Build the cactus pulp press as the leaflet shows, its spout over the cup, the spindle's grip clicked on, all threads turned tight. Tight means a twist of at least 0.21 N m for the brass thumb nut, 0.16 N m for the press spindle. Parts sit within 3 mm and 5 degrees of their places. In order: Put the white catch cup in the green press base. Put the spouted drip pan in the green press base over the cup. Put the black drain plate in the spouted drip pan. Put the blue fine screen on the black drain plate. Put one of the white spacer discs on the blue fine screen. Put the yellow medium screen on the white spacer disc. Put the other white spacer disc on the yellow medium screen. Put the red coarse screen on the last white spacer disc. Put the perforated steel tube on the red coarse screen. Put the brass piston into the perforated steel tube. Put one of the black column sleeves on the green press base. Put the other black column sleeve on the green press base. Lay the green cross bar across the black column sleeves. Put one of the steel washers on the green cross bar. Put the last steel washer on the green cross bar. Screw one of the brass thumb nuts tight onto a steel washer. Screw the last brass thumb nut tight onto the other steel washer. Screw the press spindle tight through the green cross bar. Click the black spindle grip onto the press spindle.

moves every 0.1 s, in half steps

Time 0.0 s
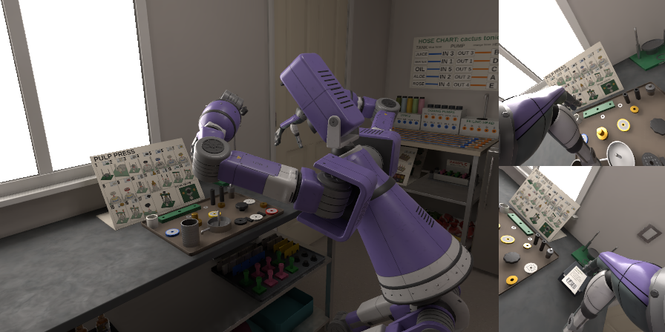C517 R538591630500600500416500554096t515488623i521606624m504606625r487607622e632556606 L462582556500600500584500446096t515512623i521394624m504394625r487393622e472561473

hold
R500494500 L500494500e498506504
R500482500e502484498 L502482500e497510512
R500466500e502470498 L502466500e498506518
R502454500e502458496 L500454500500500502500e502496520
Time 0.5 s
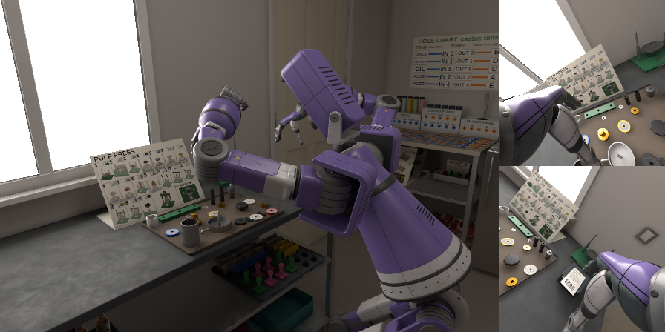C517 R538587630500600500416500554096t515488623i521606624m504606625r487607622e632552606 L462578556500600500584500446096t515512623i521394624m504394625r487393622e471562475

R502448500500500502500e501450494 L500446500e504488520
R500452498e501452494 L500452500e506482517
R500458500e502456496 L500458500e505480512
R500462500e500456498 L500464500e505478510
R500456500e500452496 L500458500e507476509
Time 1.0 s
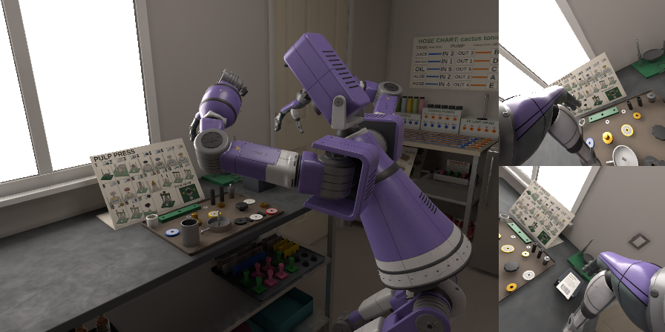C517 R539573630499600500416499554096t515488623i521606624m504606625r487607622e633540604 L462564556499600500584501446096t515512623i521394624m504394625r487393622e473557479

R500456500502500500500e500450496 L502458500e507474511
R500458500e500450496 L500458500e509476511
R500462500500500500500e500450496 L498462500e509480513
R498470500e500452498 L498472500e511488513
R498488502498500498500e498466500 L498490502500500498500e509502513
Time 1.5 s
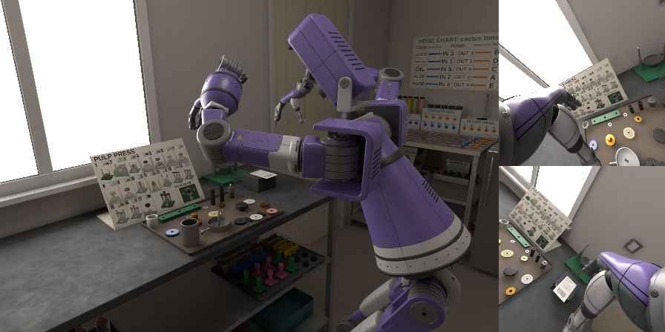C517 R538563630499600500416499554096t515488623i521606624m504606625r487607622e633527603 L462555556499600500584501446096t515512623i521394624m504394625r487393622e475552482

R498502502 L498502502e505510510
hold
hold
hold
hold
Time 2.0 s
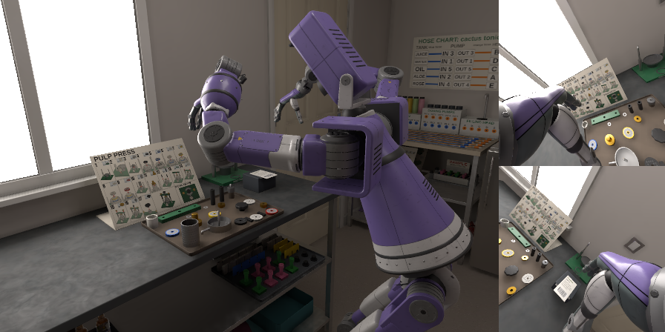C517 R538564630500600499416500554096t515488623i521606624m504606625r487607622e632525603 L462555556500600500584500446096t515512623i521394624m504394625r487393622e476553483

hold
R500500504504500502500
R499502508509498505500
R495504515511494507500
R494506519515490509500e512514501
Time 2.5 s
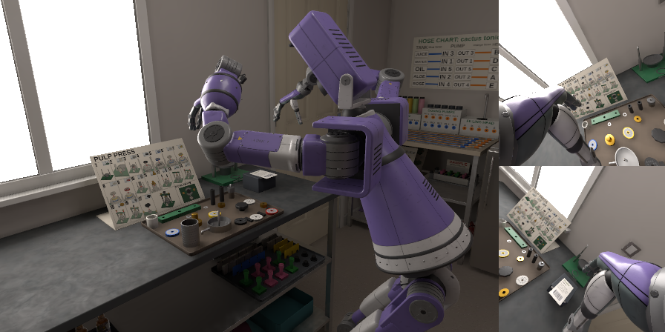C517 R538565632497600505415495552096t515488623i521606624m504606625r487607622e633527604 L462555556500600500584500446096t515512623i521394624m504394625r487393622e476553483

R492506523519488512500e514518501
R488506523526486513500e517530504
R484506522530484517500e517538506
R478506518534478519500e517542506
R471500513540474520500e517548506
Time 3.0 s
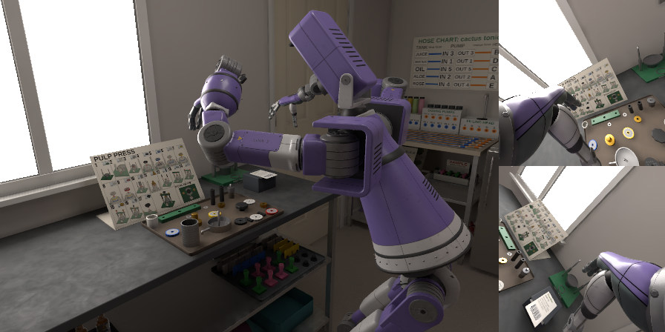C517 R532566639479593530410470532096t515488623i521606624m504606625r487607622e638535605 L462555556500600500584500446096t515512623i521394624m504394625r487393622e476553483

R466492505546470521500e513552507
R462476500553466525500e511548505
R459458496563462526500e507548505
R457440492573462527500e501552508
R458426484583464528500e495554511
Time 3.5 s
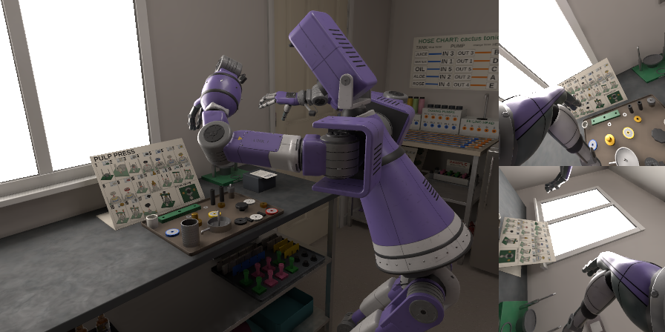C517 R521554640446557562418447477096t515488623i521606624m504606625r487607622e640548606 L462555556500600500584500446096t515512623i521394624m504394625r487393622e476553483

R459418470593462529500e489548509
R458414448601462528500e481546512 Le498500500
R460426426603462526500
R461424397612460529500
R465444377616458528500
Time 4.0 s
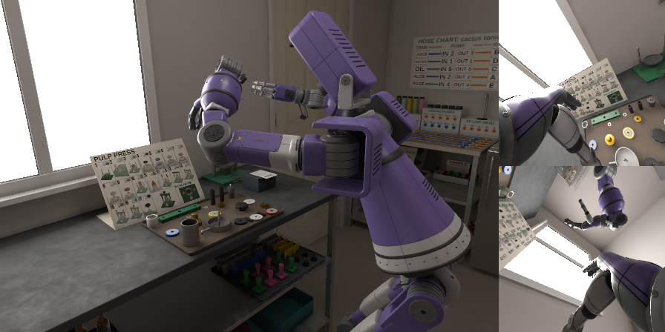C517 R509531619418478553449486415096t515488623i521606624m504606625r487607622e634559610 L462555556500600500584500446096t515512623i521394624m504394625r487393622e476553483

R471462358620458530500
R478484347620458530500
R486508343622456530500e442504518
R492534346623454527500e444490518
R502558359621454526500e439482514
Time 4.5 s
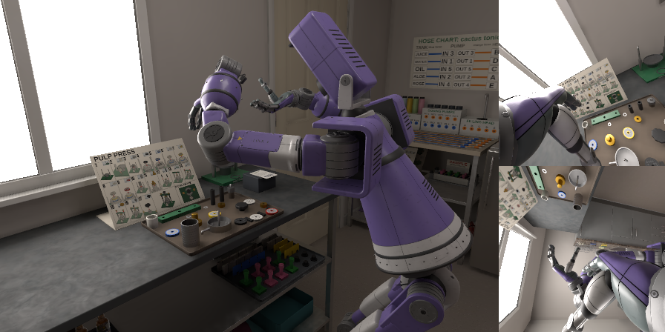C517 R505531575426442465475571434096t515488623i521606624m504606625r487607622e620562615 L462555556500600500584500446096t515512623i521394624m504394625r487393622e476553483

R506578381621452524500e439476512
R508592407623450521500e439466510
R510604439620452518500e440460506
R509600473614456512500e450454503
R510594503611458509500e454446499
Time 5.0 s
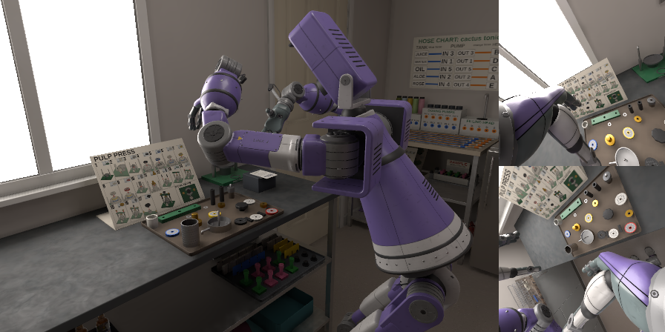C517 R509559556464510407470593521096t515488623i521606624m504606625r487607622e605554617 L462555556500600500584500446096t515512623i521394624m504394625r487393622e476553483

R509580531607462503500e459444496
R508564554602468499500e463446492
R505546570596472496500e471448491
R506524578588478493500e477446488
R506506580579484490500e476450486
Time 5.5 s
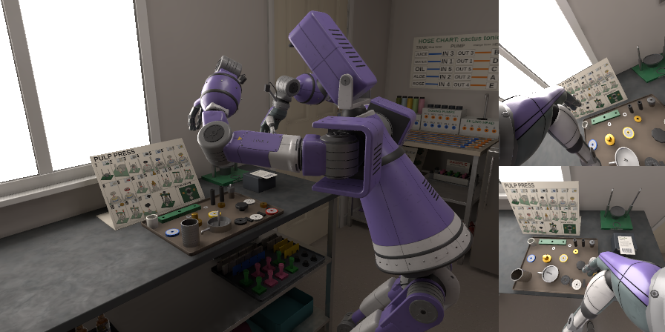C517 R512575574488581443457547577096t515488623i521606624m504606625r487607622e597540615 L462555556500600500584500446096t515512623i521394624m504394625r487393622e476553483

R506492576571488491500e482452486
R505484570563492489500e487458487
R506476562555494490500e489464487
R507474552545496491500e493470489
R506476538536498494500e499476492
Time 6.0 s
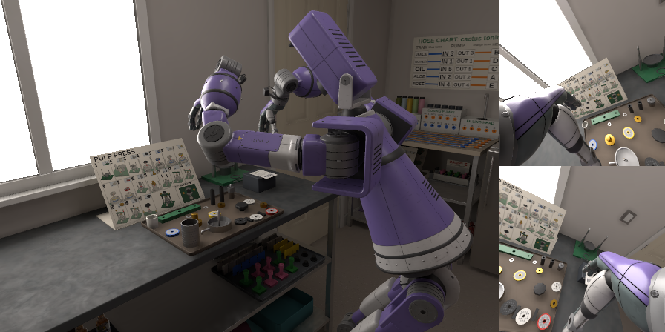C517 R515570593498600490454508589096t515488623i521606624m504606625r487607622e593529611 L462555556500600500584500446096t515512623i521394624m504394625r487393622e476553483

R505482526524500498500
R504490516514502497500
R501494508508502499500
R500500502502500500500
hold
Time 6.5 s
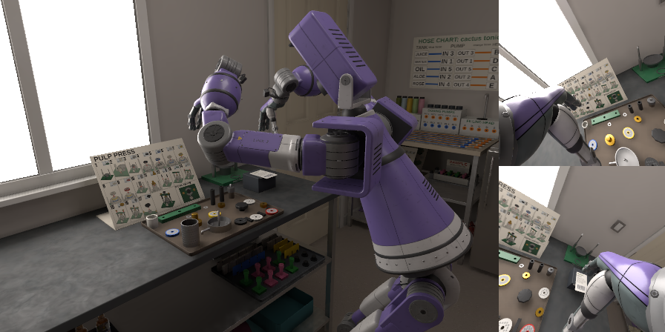C517 R515568596500600500455500589096t515488623i521606624m504606625r487607622e593527610 L462555556500600500584500446096t515512623i521394624m504394625r487393622e476553483

hold
L500502478e492500477
L499506454500498500500e485496449
L497508428e482488419
L497510412500498500500e483476393
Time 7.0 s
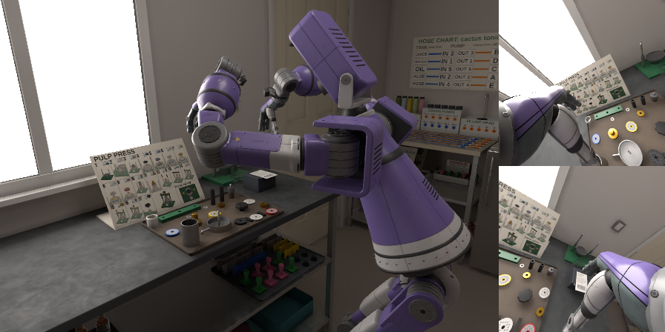C517 R515568596500600500455500589096t515488623i521606624m504606625r487607622e593527610 L462556545499600501585501447096t515512623i521394624m504394625r487393622e473552473

L498514404e488478383
R500500500 L498514400498498498500e499472377
L498512400e510474378
L498510400500498498500e516488386
L498518400500498498500e520514397
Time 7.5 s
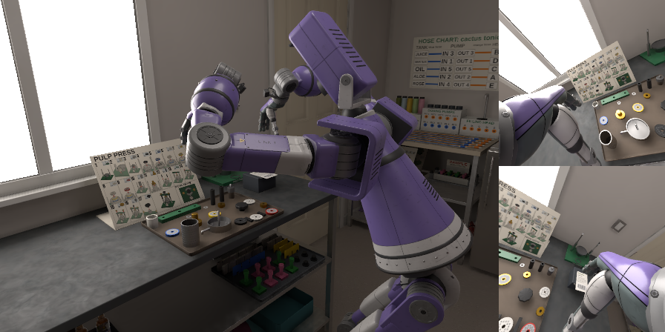C517 R515568596500600500455500589096t515488623i521606624m504606625r487607622e593527610 L461560519500600500586500448096t515512623i521394624m504394625r487393622e474547442

L496510400e526518403
L496510402500498498500e534514404
L498512402
L498514402498498500500
R500502500 L496514400498496500500
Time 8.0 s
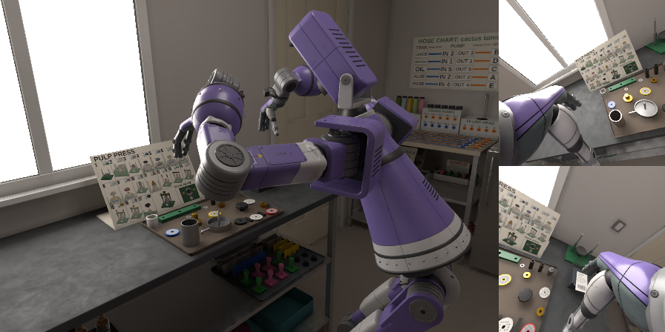C517 R515568596500600500455500589096t515488623i521606624m504606625r487607622e593527610 L460564492500600500586501450096t515512623i521394624m504394625r487393622e484551415

L496512402
L496512400
L498512402500498500500
L498510402
L498512400500498498500
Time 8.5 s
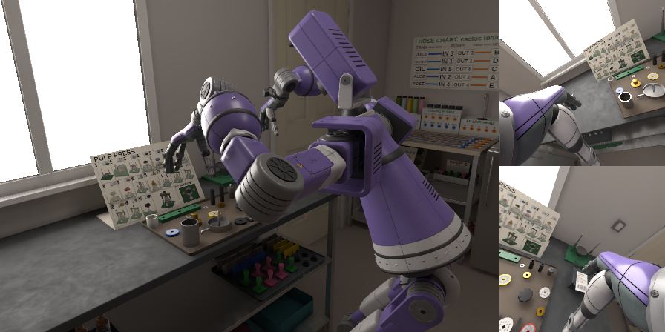C517 R515568596500600500455500589096t515488623i521606624m504606625r487607622e593527610 L460567466500600501587501451096t515512623i521394624m504394625r487393622e505552393

L498512404500498498500
L496512406
L497512410498496500500e575504468
L498510422
L498508440500498500500
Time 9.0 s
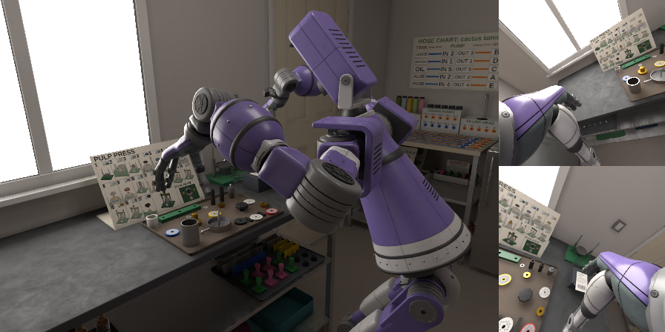C517 R515568596500600500455500589096t515488623i521606624m504606625r487607622e593527610 L459570443500600500588500453096t515512623i521394624m504394625r487393622e526552383

L498506458
L499504474
hold
L500500498
hold
hold
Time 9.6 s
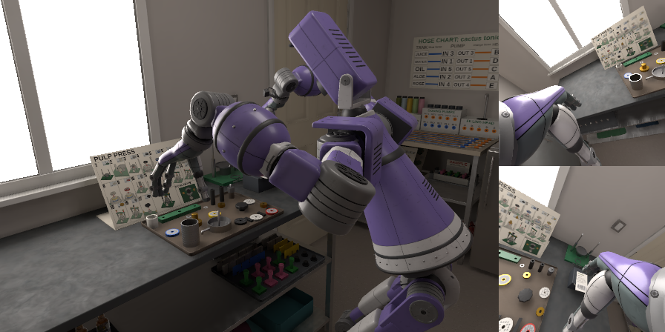C517 R515568596500600500455500589096t515488623i521606624m504606625r487607622e593527610 L459571439500600500588500453096t515512623i521394624m504394625r487393622e531553381

B502498504
B509493516
B518487532
B527480548
B535475560
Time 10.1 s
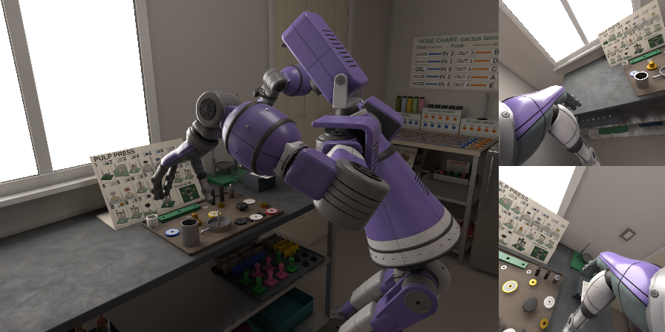C517 R501568597500600500445500584096t515488623i521606624m504606625r487607622e580527618 L461571434500600500593500463096t515512623i521394624m504394625r487393622e537553385

B540472568
B540473569
B538474567
B533477560
B526482546
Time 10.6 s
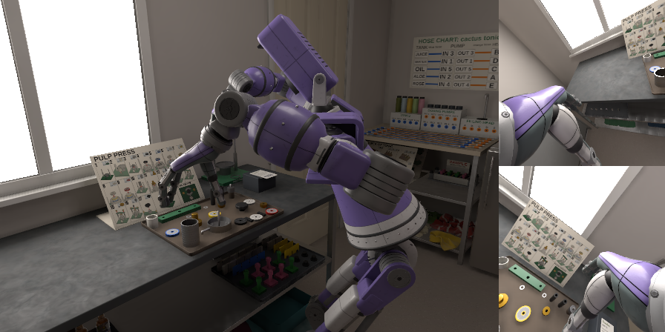C517 R467568595500600500427501569096t515488623i521606624m504606625r487607622e538527634 L467571428500600500599500486096t515512623i521394624m504394625r487393622e553553397

B517488530
B507494514
hold
hold
hold
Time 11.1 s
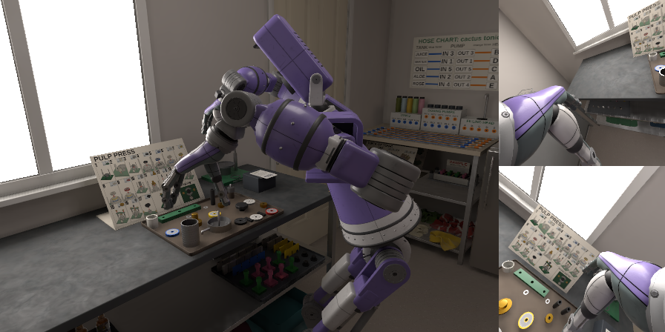C517 R462568593500600500425500566096t515488623i521606624m504606625r487607622e528527636 L469570426500600500599500490096t515512623i521394624m504394625r487393622e557553400

hold
hold
hold
hold
hold
Ri501500500r500493501
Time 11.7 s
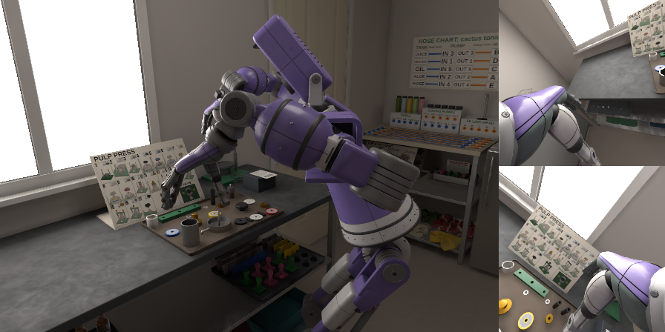C517 R462568593500600500425500566096t515488623i521606624m504606625r487607622e528527636 L468571426500600500599500490096t515512623i521394624m504394625r487393622e557553401

Ri502500500m501500500r500467498
Rm502500500r502438474
Ri502500500r502444453
Rr504468449
Rr502492471
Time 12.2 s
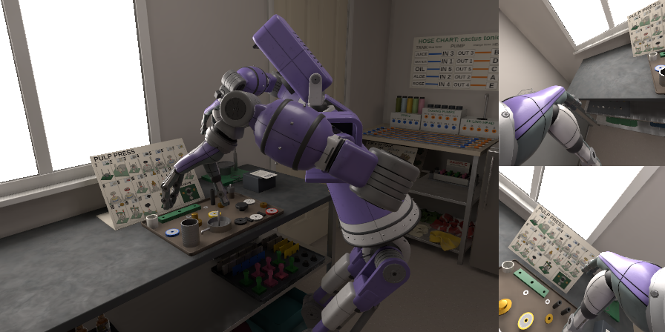C517 R462568593500600500425500566096t515488623i523606624m506606625r490543588e528527636 L468571426500600500599500490096t515512623i521394624m504394625r487393622e557553401

hold
Rr500500495
R496504496t500505501i500492501m500495500
R487514491500498500500t500510501i500486501m500489500
R472528485500496500500t500511501i500486501m500488500
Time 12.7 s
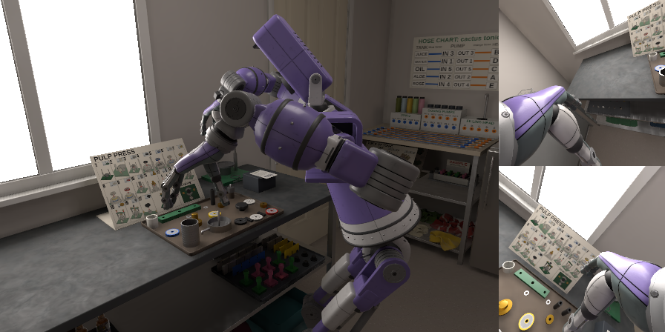C517 R461569593500600500424500565092t515492624i524598626m506602625r490540566e527527635 L469570427500600500599500490096t515512623i521394624m504394625r487393622e557553401

R455542476500494500500t500513500i500489500m500488500
R440556468500490500500t500512500i500496500m500488500
R430568461500488500500t500506500i500496500m500490500
R427572459500490502500t500506500i500496500m500495500
R425574457500490502500m500497500
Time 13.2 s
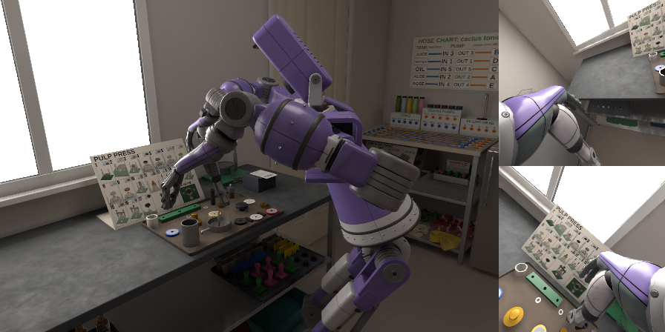C517 R445584584501600500419501559064t515507624i524586626m506585625r490540566e514533628 L468571427500600500599500490096t515512623i521394624m504394625r487393622e557553401

R425572457500488502500t500504500i500499500
R423574458500488502500t500514499i499495500m500492499r500500498e445534451
R423574458500488502500t500503500i500498500m500498500r499500500e446532447
R425572457500488502500t500498500i500499500m501501500r500500501
R425570459500488502500r500500501
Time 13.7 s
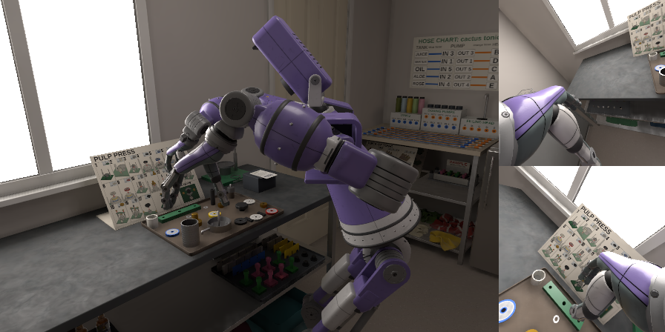C517 R425604573501600500414501550052t515514624i523582626m506581625r490540566e499542614 L468571427500600500599500490096t515512623i521394624m504394625r487393622e556553401

R423570458498488502500
R427570459498488502500
R432566463500490502500
R440558466500492504500
R451548471500492504500
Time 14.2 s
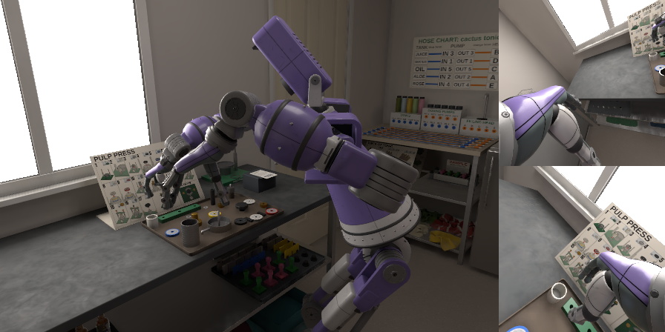C517 R407621562501600500409501542058t515510624i524583626m507583625r490540566e489555596 L468570426500600500599500490096t515512623i521394624m504394625r487393622e556553401

R462536480500494502500
R475522489500496502500
R487512493
hold
hold
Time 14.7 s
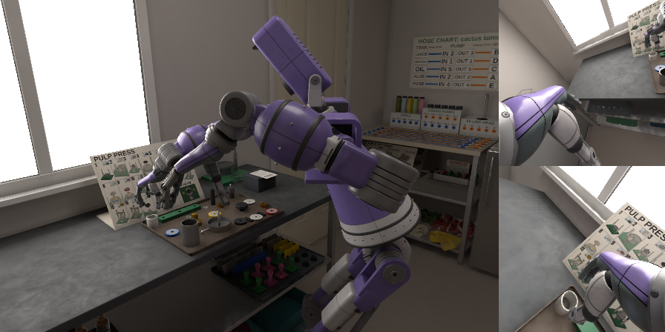C517 R401627559500600500408500539058t515510624i524583626m507583625r490540566e487561589 L468571427500600500599500490096t515512623i521394624m504394625r487393622e556553401

hold
hold
hold
R500516500
R502534500
R502548500
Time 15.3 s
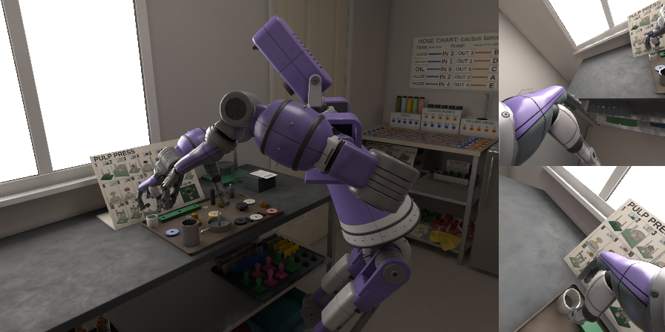C517 R401632559500600500408500539058t515510624i524583626m507583625r490540566e487562588 L468571426500600500599500490096t515512623i521394624m504394625r487393622e556553401

R500548500
R500542500
R500536500
R500524500
R500516500
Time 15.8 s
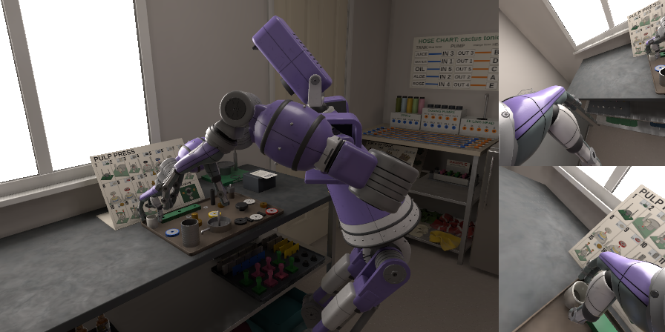C517 R401641559500600500408500539058t515510624i524583626m507583625r490540566e487569586 L468571426500600500599500490096t515512623i521394624m504394625r487393622e556553401

R500508500
R500502500
hold
hold
Rt500506500i500495500m500495500
hold
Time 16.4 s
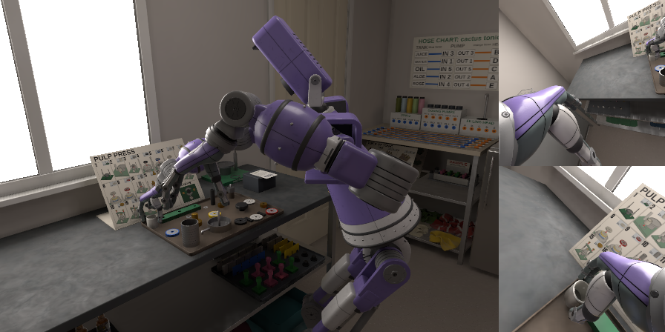C517 R401642559500600500408500539054t515512624i524581626m507581625r490540566e487569585 L468571427500600500599500490096t515512623i521394624m504394625r487393622e556553401

Rt500506500m500495500
Rt500504500i500495500m500495500
Rt500504500i500495500m500495500
Ri500495500m500495500
Rt500504500i500494500m500495500
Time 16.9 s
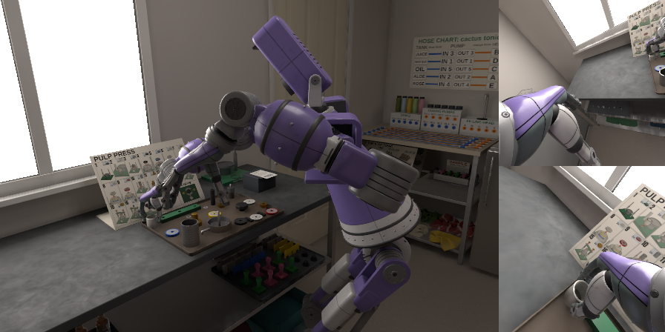C517 R401642559500600500408500539040t515519624i524573626m507574625r490540566e487569585 L468571427500600500599500490096t515512623i521394624m504394625r487393622e556553401

Rt500504500i500494500m500495500
Rt500504500i500494500m500495500
Rt500503499i500498499m500499499
Rt500509499i499497499m499498499r500500498
Rt501515497i499494498m499495498r500500497
Rt501515497
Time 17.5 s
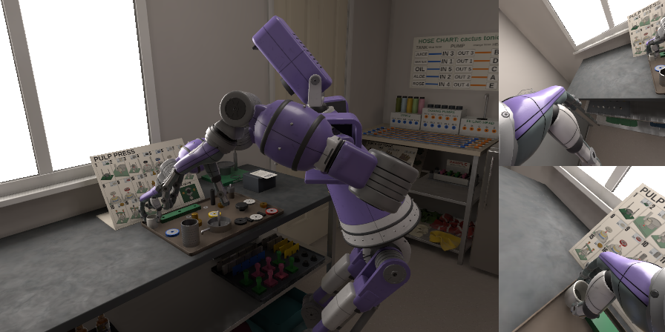C517 R401642559500600500408500539036t515520624i524571625m506571625r490540564e487569585 L468571427500600500599500490096t515512623i521394624m504394625r487393622e556553401

Rt501515497i499491498m500493498r500500497
Rr500500497
hold
Rm500493498r500500497
R500490500
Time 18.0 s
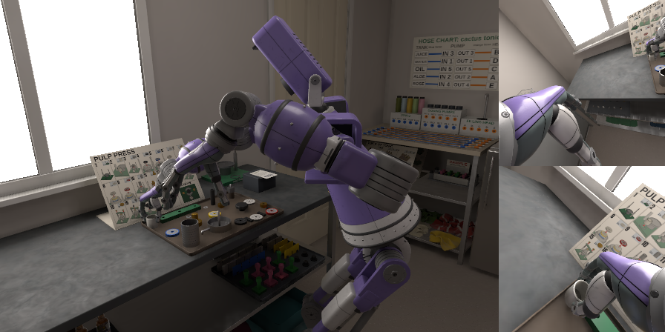C517 R401642559500600500408500539035t515521624i524571625m506571625r490540560e487569585 L468571427500600500599500490096t515512623i521394624m504394625r487393622e556553401

R500474500
R500460500r500501498
R500452500
R500446500
R502448500r500501498
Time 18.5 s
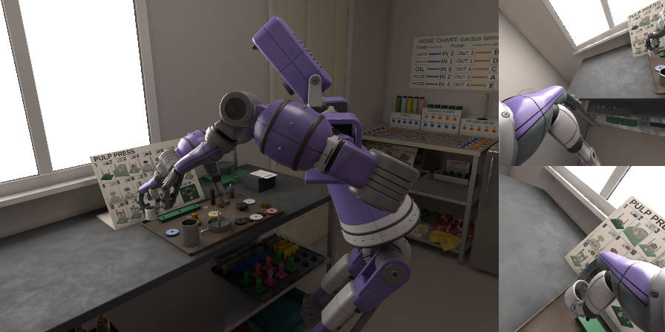C517 R401631559500600500408500539035t515521624i524570625m506571625r490541557e487563588 L468571427500600500599500490096t515512623i521394624m504394625r487393622e556553401

R500454500
R500468502
R500484500
hold
hold
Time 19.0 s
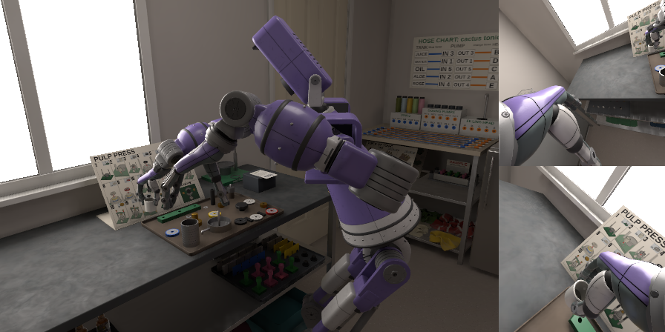C517 R401624559500600500408500539035t515521624i524570625m506571625r490542556e487559590 L468571427500600500599500490096t515512623i521394624m504394625r487393622e556553401

hold
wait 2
R504478504500502500500
R511460513500506498500
R528460535500516500500
R546474558500524500500
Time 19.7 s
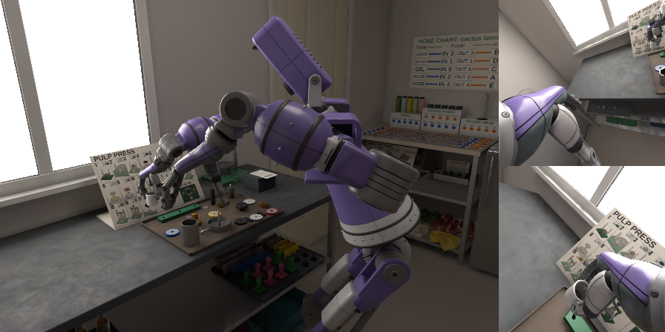C517 R404618563500600500410500544035t515521624i524570625m506571625r490542556e488555594 L468571426500600500599500490096t515512623i521394624m504394625r487393622e556553401

R560488572500532500500
R567496582500536498500
R569500583500538498500
R569500585500538498500
R569502583500538498500
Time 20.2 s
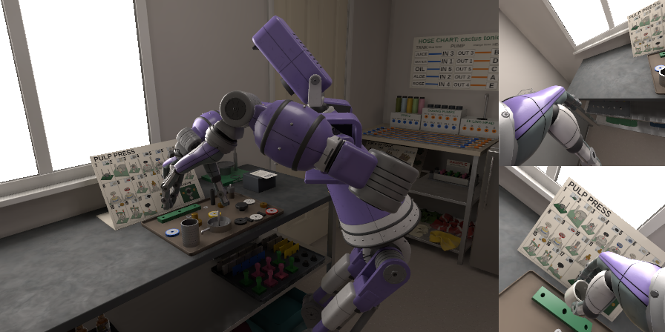C517 R421616583499600500428500570035t515521624i524570625m506571625r490542556e497550613 L468571426500600500599500490096t515512623i521394624m504394625r487393622e556553401

R571502585500540498500
R571502585500540498500
R571500585500538498500e546490552
R571500585500538498500
R569500583502538498500
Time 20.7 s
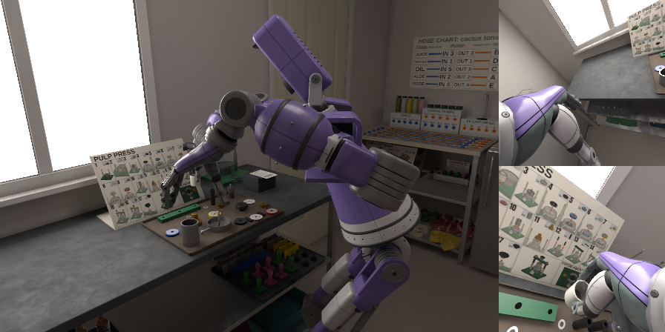C517 R440616606499600499457500590035t515521624i524570625m506571625r490542556e509548628 L468570426500600500599500490096t515512623i521394624m504394625r487393622e557552400

R569504583502538498500
R569500585500538498500
R571500585500540498500
R569502585500540500500
R563504586500538500500
